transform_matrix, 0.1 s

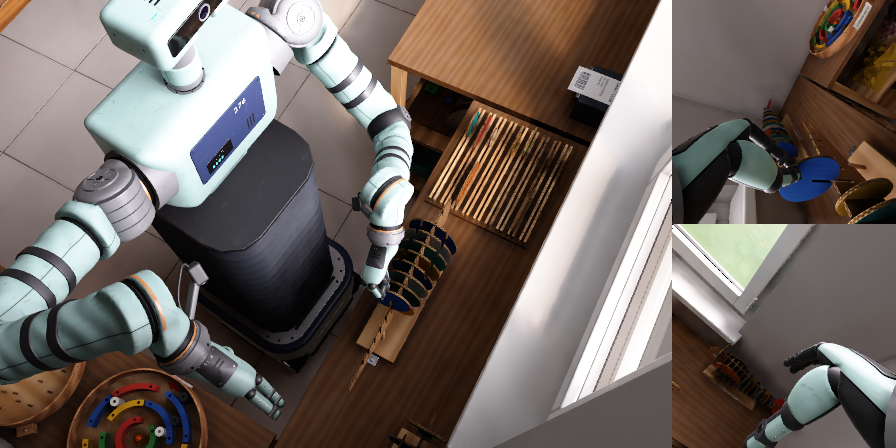R 430 -333 1279, 0 0 -100, 100 0 0, 81, tips 13 -10 103, 18 89 104, 3 90 105. L 453 -45 969, 34 -3 -94, -15 98 -9, 0, tips 14 -32 105, 14 -45 106, 5 -37 58. Base. Camera 649 -350 2091, -28 30 -91, 81 58 -7
right matrix: 0.000 1.000 0.001 0.430 1.000 0.000 -0.001 -0.333 -0.001 0.001 -1.000 1.279; gripper: 0.081; thumb: 0.013 -0.010 0.103; index: 0.018 0.089 0.104; middle: 0.003 0.090 0.105
left matrix: -0.928 -0.153 0.340 0.453 -0.173 0.984 -0.031 -0.045 -0.330 -0.088 -0.940 0.969; gripper: 0.000; thumb: 0.014 -0.032 0.105; index: 0.014 -0.045 0.106; middle: 0.005 -0.037 0.058
base: 0.000 0.000 0.000

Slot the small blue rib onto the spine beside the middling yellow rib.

right matrix: 0.000 1.000 0.001 0.430 1.000 0.000 -0.003 -0.333 -0.003 0.001 -1.000 1.279
left matrix: -0.928 -0.155 0.340 0.453 -0.175 0.984 -0.031 -0.045 -0.330 -0.088 -0.940 0.948; thumb: 0.015 -0.036 0.103; index: 0.014 -0.042 0.105
